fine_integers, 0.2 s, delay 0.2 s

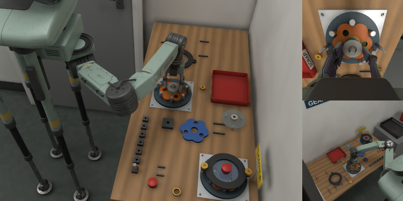R 615 74 62, 0 0 -100, -100 1 0, 55. Base. Camera 666 -957 1140, -10 65 -76, 99 15 0
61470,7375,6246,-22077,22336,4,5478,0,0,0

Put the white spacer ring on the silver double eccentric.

61477,7372,4941,-22074,22338,-14,4385,-13,-21,-2
